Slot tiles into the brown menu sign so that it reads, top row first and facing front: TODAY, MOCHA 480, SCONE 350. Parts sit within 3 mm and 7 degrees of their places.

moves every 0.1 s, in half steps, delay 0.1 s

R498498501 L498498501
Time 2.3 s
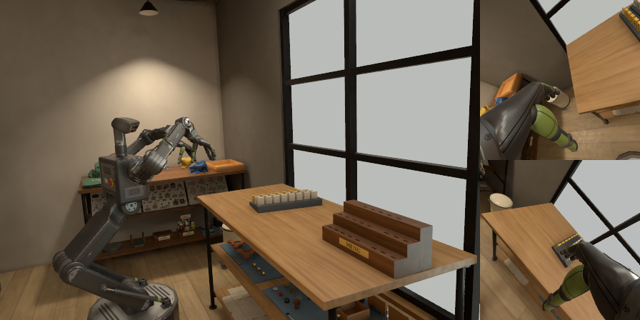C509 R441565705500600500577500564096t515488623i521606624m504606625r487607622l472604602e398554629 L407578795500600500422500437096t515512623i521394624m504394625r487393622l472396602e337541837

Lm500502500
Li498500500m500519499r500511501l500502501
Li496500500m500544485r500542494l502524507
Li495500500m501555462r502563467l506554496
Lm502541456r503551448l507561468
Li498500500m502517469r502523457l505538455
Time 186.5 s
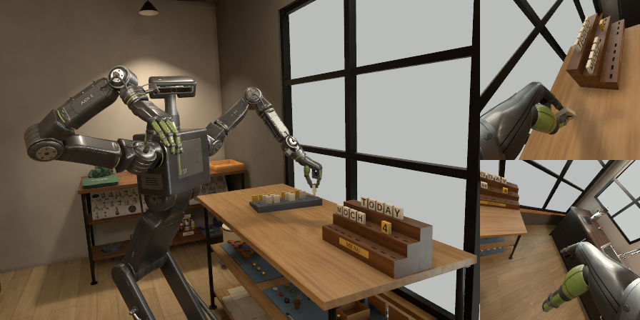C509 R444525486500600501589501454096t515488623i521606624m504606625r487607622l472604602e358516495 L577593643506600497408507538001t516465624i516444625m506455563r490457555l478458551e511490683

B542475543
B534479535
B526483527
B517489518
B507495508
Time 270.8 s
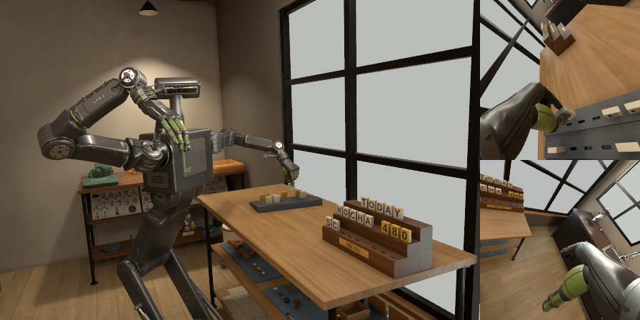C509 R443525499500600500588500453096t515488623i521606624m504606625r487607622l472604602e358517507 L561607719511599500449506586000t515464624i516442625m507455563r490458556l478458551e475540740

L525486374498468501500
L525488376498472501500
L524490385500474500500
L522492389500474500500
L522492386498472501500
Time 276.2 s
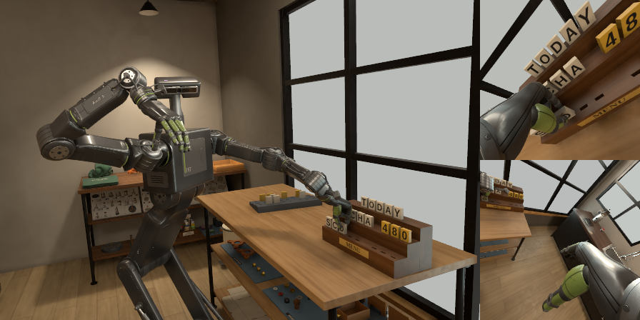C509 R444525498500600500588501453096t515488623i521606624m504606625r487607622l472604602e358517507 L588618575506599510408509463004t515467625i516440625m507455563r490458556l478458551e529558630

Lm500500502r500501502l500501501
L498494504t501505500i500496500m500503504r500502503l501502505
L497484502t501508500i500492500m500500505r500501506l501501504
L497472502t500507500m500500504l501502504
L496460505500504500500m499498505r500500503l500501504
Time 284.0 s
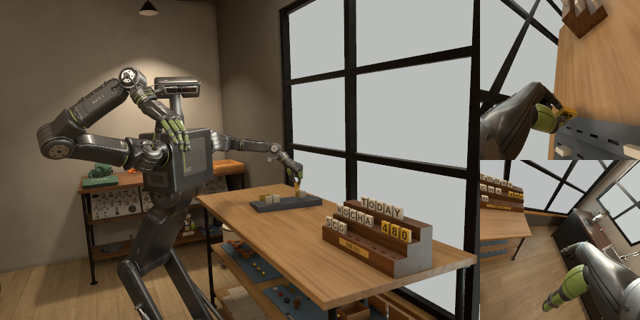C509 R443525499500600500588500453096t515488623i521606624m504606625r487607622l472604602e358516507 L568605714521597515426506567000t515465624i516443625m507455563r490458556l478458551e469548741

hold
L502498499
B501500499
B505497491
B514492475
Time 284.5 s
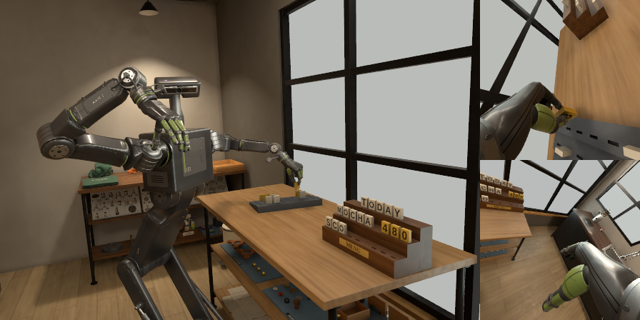C509 R443525499500600500588500452096t515488623i521606624m504606625r487607622l472604602e358516507 L568604713521597513426507567000t515465624i516443625m507455563r490458556l478458551e469549741

B524486458
B531481446
B536479439
L499498496503500500500 B537478436
L497498502 B535479439
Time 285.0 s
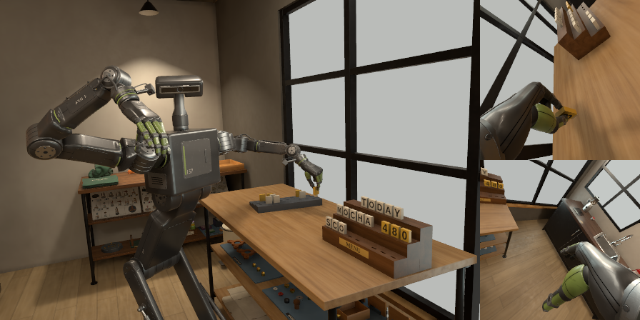C509 R431525483500600500579501439096t515488623i521606624m504606625r487607622l472604602e348516506 L589605674523597510438507578000t515465624i516443625m507455563r490458556l478458551e497548718

B529482447
B522486460
B513492476
hold
Lt503484495r500499500
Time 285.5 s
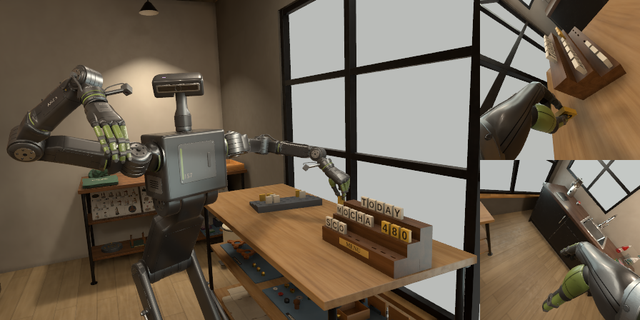C509 R415525468500600501567501426096t515488623i521606624m504606625r487607622l472604602e337517506 L604604629524597507452506588000t515465624i516443625m507455563r490458556l478458551e520548689

hold
hold
hold
hold
hold
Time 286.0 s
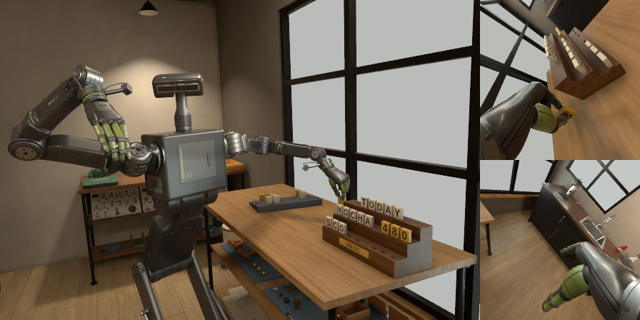C509 R415525470500600500567500426096t515488623i521606624m504606625r487607622l472604602e337516506 L604605630524597506452506588000t515465624i516443626m507455563r490457556l478458551e520548689

hold
hold
hold
L500500487500486500500
L502490469500472500500
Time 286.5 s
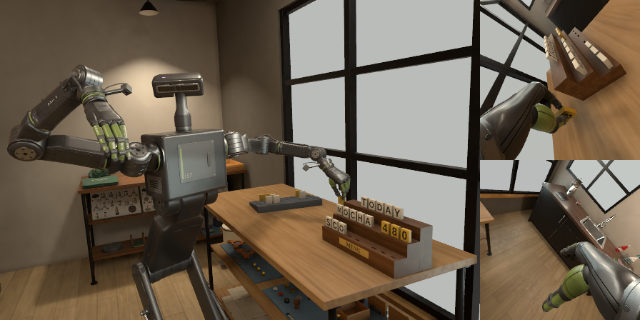C509 R415525469500600500567500426096t515488623i521606624m504606625r487607622l472604602e337516506 L604605630524597506452506588000t515465624i516443626m507455563r490457556l478458551e520548689

L502448439501468502500
L501406412501464502500e546486475
L500400387500458500500e574486452
L502414373500454500500
L505434366502452499500
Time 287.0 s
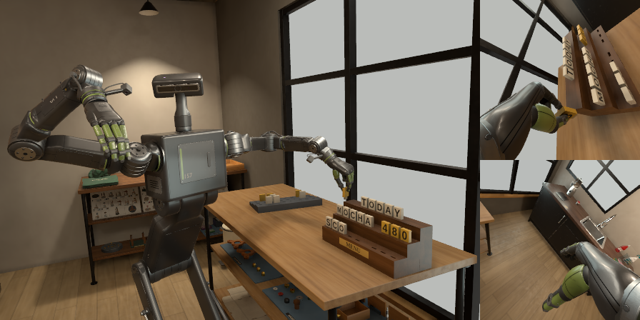C509 R414525469500600500567500426096t515488623i521606624m504606625r487607622l472604602e337516506 L604589611521597513427506568000t515465624i516443626m507455563r490457556l478458551e531544682

L504454365502450499500
L504474365500448500500
L503492368500448500500e580454343
L502510369500448500500
L502524369499450498500
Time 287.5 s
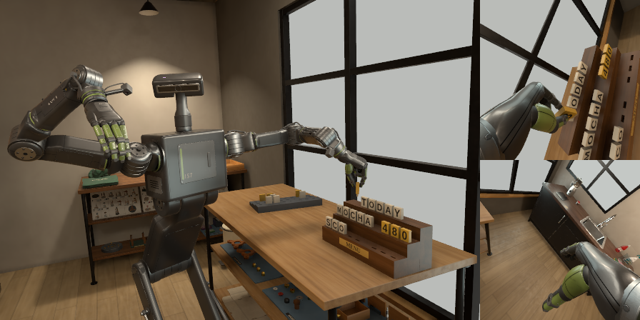C509 R415525469500600500567500426096t515488623i521606624m504606625r487607622l472604602e337516506 L605579575512597521404506527000t515465624i516443626m507455563r490457556l478458551e558533647

L501548372499452498500
L501566382499456498500
L499586406500460497500e484540352
L500596433500462497500e472548376
L501586464499466498500
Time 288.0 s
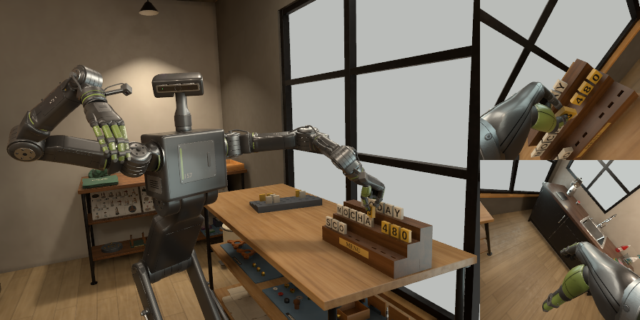C509 R415525469500600501567501426096t515488623i521606624m504606625r487607622l472604602e337516506 L604594542502597524402506483000t516465624i516443626m507455563r490457556l478458551e562536601

L500566487497474500500
L502544499497484500500
L501530502499494498500
L502516503
L500504503
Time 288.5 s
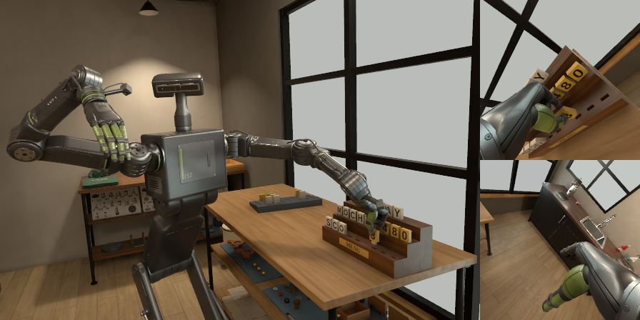C509 R415525469500600500567500426096t515488623i521606624m504606625r487607622l472604602e337517506 L604611536497597524408506462000t516465624i516443626m507455563r490457556l478458551e556546586

L500498503
hold
hold
hold
L499498506
L500498507500498500500
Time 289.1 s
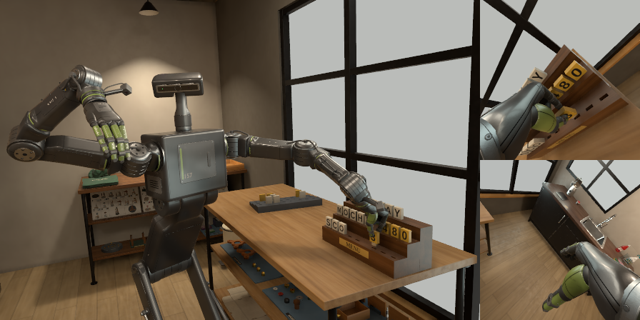C509 R415525469500600501567501426096t515488623i521606624m504606625r487607622l472604602e337517506 L604612536497597524407506463000t516465624i516443626m507455563r490457556l478458551e556547586

hold
hold
hold
L498502501
L496506501499502498500
L496510501
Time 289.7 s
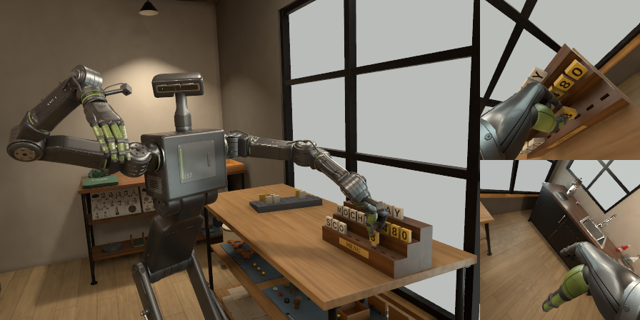C509 R415525469500600501567501426096t515488623i521606624m504606625r487607622l472604602e337517506 L604613537497597524408507462000t516465624i516443626m507455563r490457556l478458551e556547586

L500510503
L500510503
L500510503
L500508503
L500508503
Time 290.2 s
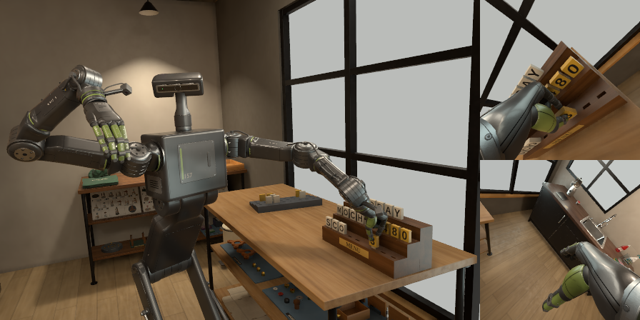C509 R415525469500600501567501426096t515488623i521606624m504606625r487607622l472604602e337517506 L604616537498597523408507463000t516465624i516443626m507455563r490457556l478458551e556548586

L500508503
hold
hold
L500498503500502500500t502486495i502513495
Lt501494498i501506498
Lt500501500i500499500
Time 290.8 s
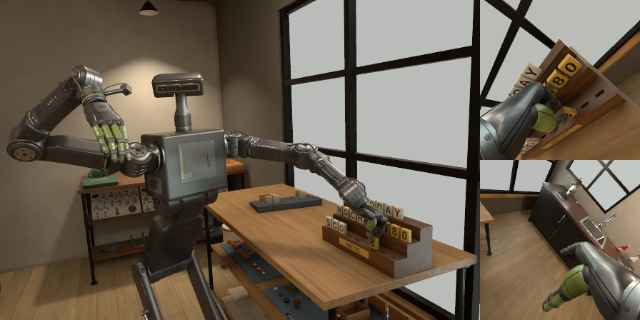C509 R415525469500600501567501426096t515488623i521606624m504606625r487607622l472604602e337517506 L604617536498597523407507463000t516465624i516443626m507455563r490457556l478458551e556549586

Lt500503500i500497500
Lt500504500i499496500
Lt500504500i499496500
Lt500502500m500500502r500501502l500501501
L500496503t500504500i500495500r500503503l501502503
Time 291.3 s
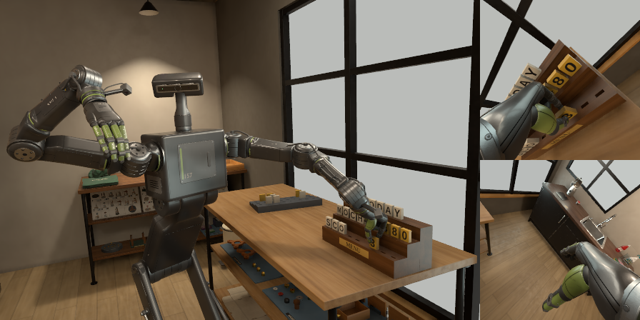C509 R415525469500600501567501426096t515488623i521606624m504606625r487607622l472604602e337517506 L604617537498597523407507464007t515469625i515439626m507455563r490457556l478458551e556549586

L500486503t500507500i500492500m500501507r500502506l501502505
L498474501m500501504r500500504l501501503
L500462503500512500500r500500503l500500502
L503450510500526500500m500501504r500500502l500500502e520460540
L513422530500542500500m499500505r500500502
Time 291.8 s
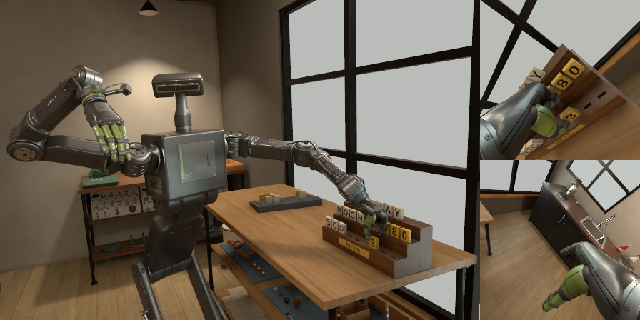C509 R415525469500600501567501426096t515488623i521606624m504606625r487607622l472604602e337517506 L604612536499597524406507467018t515476625i515430626m507456569r490459562l478461556e557547588

L522398553500556503500r500500502
L534402582500568503500r500500502l501500502
L544418602500574503500m500500501r500500502
L548440614501576502500
L550458613500576500500l500500501
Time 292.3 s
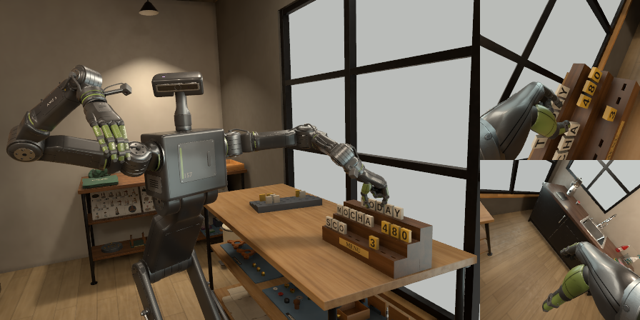C509 R415525469500600501567500426096t515488623i521606624m504606625r487607622l472604602e337517506 L612589553511597521403507522019t515477625i515429626m506457574r490459565l479461559e563533623

L548480607498570501500
L544494599498562501500
L541510592500556500500
L537524582500552500500
L533540570499544498500
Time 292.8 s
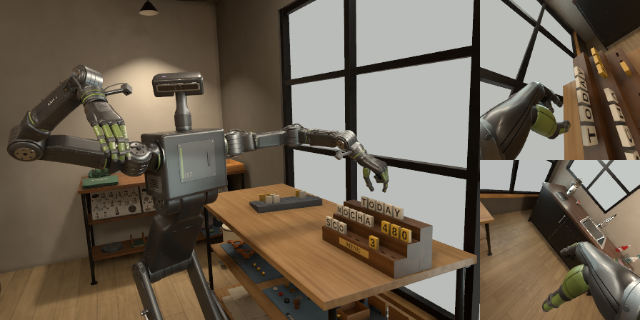C509 R415525469500600500567500426096t515488623i521606624m504606625r487607622l472604602e337517506 L625585581522597511435506575019t515477625i515429626m506457574r490459566l479461560e555536655

L523560548499526498500
L513566528500510500500
L503540510500504500500
hold
L497496500
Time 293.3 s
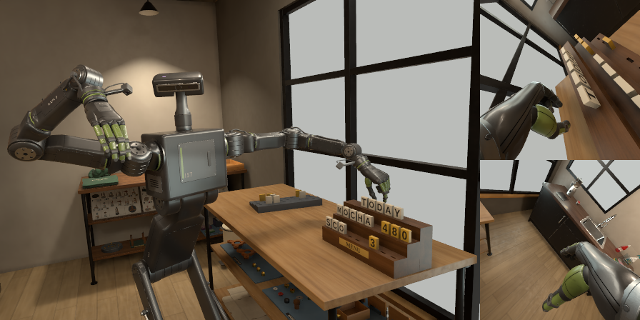C509 R415525469500600500567500426096t515488623i521606624m504606625r487607622l472604602e337517506 L631598592524597505453507588019t515477625i515429626m506457574r490459566l479461560e553539659

hold
B499501501
B492504507
B482510516
B471515526
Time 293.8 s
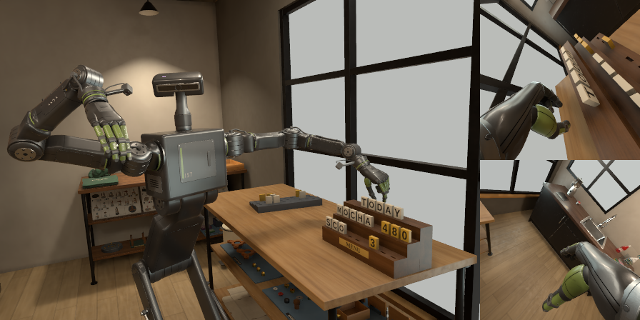C509 R416525469500600501568501426096t515488623i521606624m504606625r487607622l472604602e337517507 L631598594524597506452507588019t515477625i515429626m506457574r490459566l479461560e552539661

B461520534
L497498512 B452524541
B447527546
B445528549
B445527549
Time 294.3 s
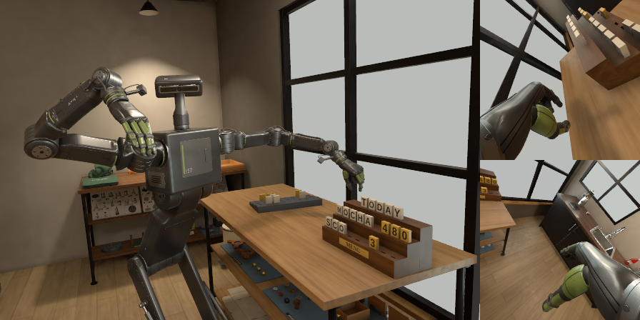C509 R425525493500600500577500436096t515488623i521606624m504606625r487607622l472604602e342517518 L621598646523597508440507580019t515477625i515429626m506457574r490459566l479461560e533539701

B448526546
B453524542
B460520536
B468516528
B479511518
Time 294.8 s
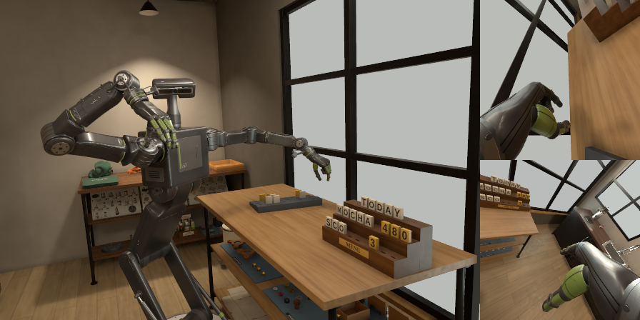C509 R432525522500600500587500450096t515488623i521606624m504606625r487607622l472604602e347517532 L599598706521597512428507569019t515477625i515429626m506457574r490459566l479461560e504539744

B491505508
hold
hold
hold
hold
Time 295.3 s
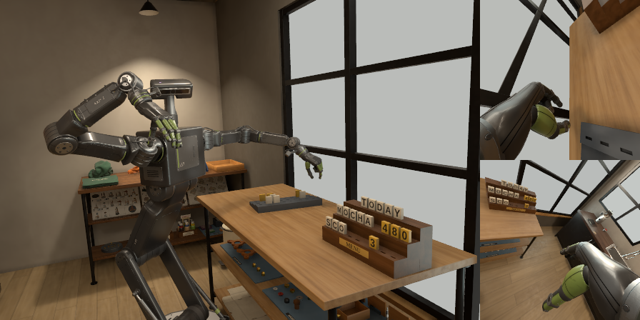C509 R433525526499600501588501453096t515488623i521606624m504606625r487607622l472604602e347517535 L594598716521597513426507567019t515477625i515429626m506457574r490459566l479461560e498539752

hold
hold
hold
hold
L495498506500516500500
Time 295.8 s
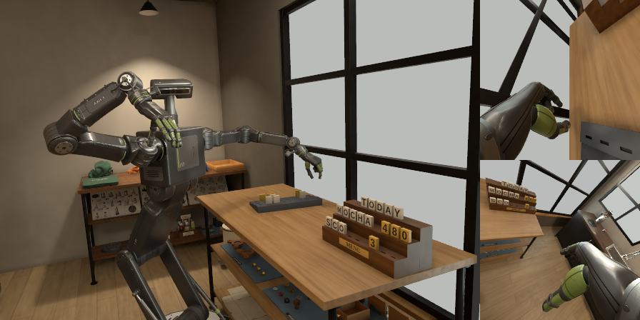C509 R433525528500600500588500453096t515488623i521606624m504606625r487607622l472604602e347517535 L594598717521597513426507566019t515477625i515429626m506457574r490459566l479461560e498539753

L487498520500532500500
L476500541500538500500
L463504558500542500500
L454520572500546500500
L452540579502546499500
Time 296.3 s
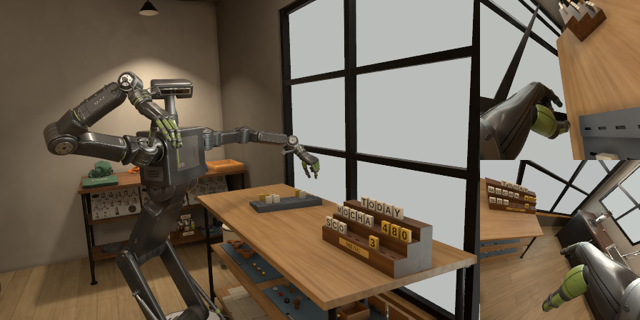C509 R433525527500600500588501453096t515488623i521606624m504606625r487607622l472604602e347517535 L589599725523597507446507584019t515477625i515429626m506457574r490459566l479461560e495540755

L459562568500540497500
L468576554499534498500
L480564533500522500500
L491538514
L496516505
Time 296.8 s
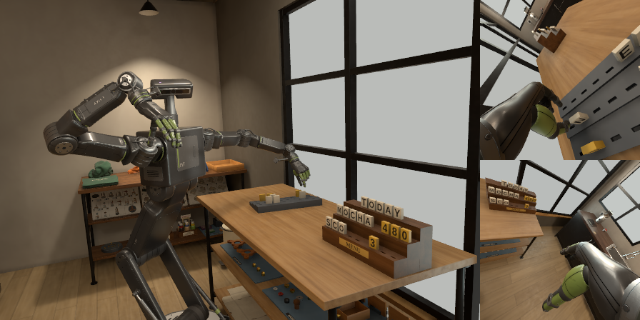C509 R433525527500600500588500453096t515488623i521606624m504606625r487607622l472604602e347517535 L580615741525597498477507597019t515477625i515429626m506457574r490459566l479461560e497544753

hold
L499496498502502499500
hold
L499498498500500500500
L499500498t500494500i500506500
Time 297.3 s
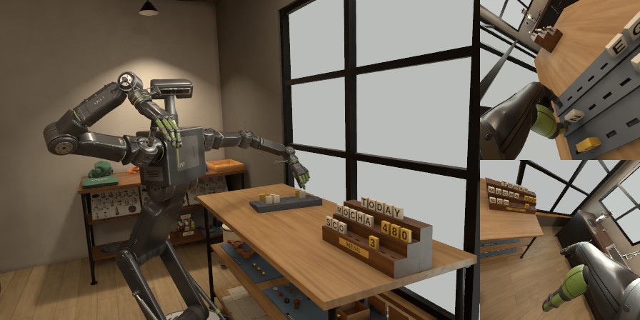C509 R433525527500600500588500453096t515488623i521606624m504606625r487607622l472604602e347517535 L579618742525597499479507597019t515477625i515429626m506457574r490459566l479461560e498545752

L500512500
L500524500502502499500i500506500
L499528498t500495500i500507500
L499526498i500507500e504520492
L498516501t500496500i501507500e502518496
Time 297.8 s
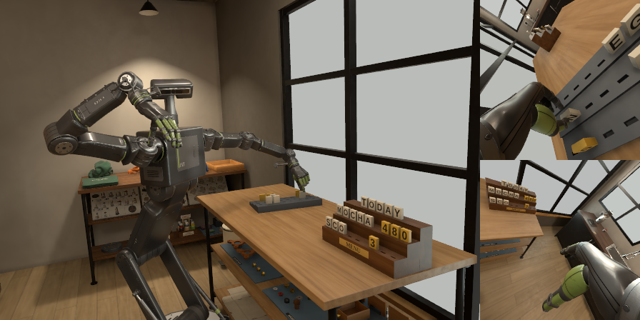C509 R433525527500600500588500453096t515488623i521606624m504606625r487607622l472604602e347517535 L579622742526597499479507598009t515470625i515437626m506457574r490459566l479461560e500547750

L497506500t500495500i501507500e497508500
Lt500495500i501507500e498502501
L499498498t500497499i501505498
Lt501492497i502509496m500500499r500500499l500500499
Lt501486495i502514494m500500497r500500497l501500497
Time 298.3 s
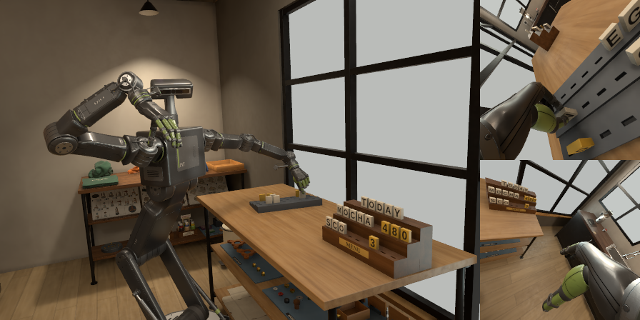C509 R433525527500600500588500453096t515488623i521606624m504606625r487607622l472604602e347517535 L579625742526597499479506598002t515467625i516444627m506457574r490459566l479461560e500550750

Lt502484494i502514494
Lt501485495i502515494m500500497r500500497l501499497
Lm500500497r500500497l501500498
Lm500500497l500500498
Lm500500497r500500497l500500498
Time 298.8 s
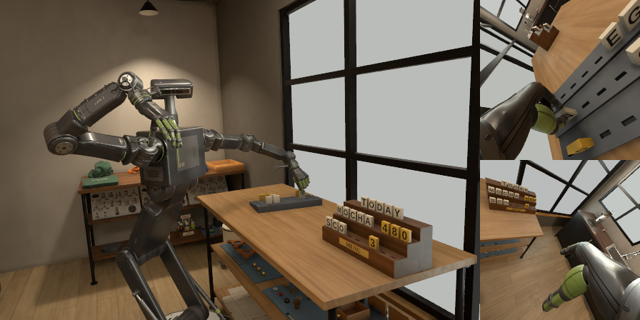C509 R433525527500600500588500453096t515488623i521606624m504606625r487607622l472604602e347517535 L579625742526597499479506598000t515466624i516444625m506457570r490459562l479460556e500550750

L498498497
Lt502486496m500500497r500499497l500499498
L499496498
Lm500500497r500499498l500499498
hold
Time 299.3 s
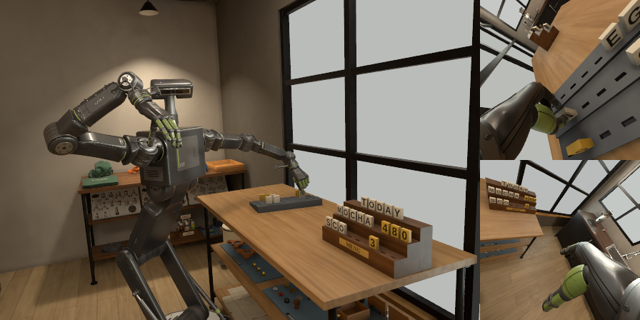C509 R433525527500600500588500453096t515488623i521606624m504606625r487607622l472604602e347517535 L579625742526597499479506598001t515466624i516445625m506456566r490459558l479460553e499550750

L499490498
L499474498t502485495m500499498r500499499l500499499
L499452496500496500500
L500432490500488500500
L501434472500480500500
